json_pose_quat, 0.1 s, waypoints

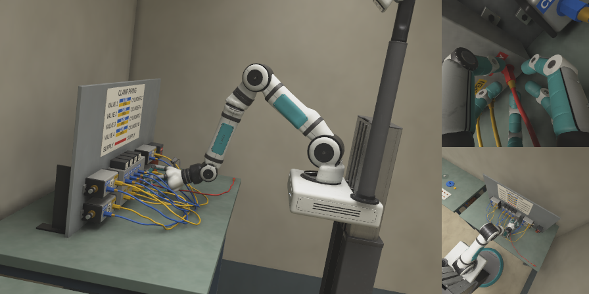R 703 -76 42, 92 7 -38, -39 27 -88, 39, tips 0 -35 144, 27 -10 146, 14 18 145, -15 20 146, -26 -9 146. Base. Camera 285 1620 565, 9 -98 -19, -98 -12 15
{"arm": {"position": [0.703, -0.076, 0.042], "rotation": [0.460, -0.520, 0.649, -0.311], "gripper": 0.039, "thumb": [0.000, -0.035, 0.144], "index": [0.027, -0.010, 0.146], "middle": [0.014, 0.018, 0.145], "ring": [-0.015, 0.020, 0.146], "little": [-0.026, -0.009, 0.146]}, "base": [0.000, 0.000, 0.000]}

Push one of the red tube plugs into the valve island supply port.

{"arm": {"position": [0.688, -0.078, 0.047], "gripper": 0.060, "thumb": [0.000, -0.048, 0.148], "index": [0.028, -0.010, 0.146], "middle": [0.020, 0.029, 0.147], "ring": [-0.017, 0.024, 0.146], "little": [-0.030, -0.009, 0.147]}, "base": [0.001, 0.000, 0.000]}
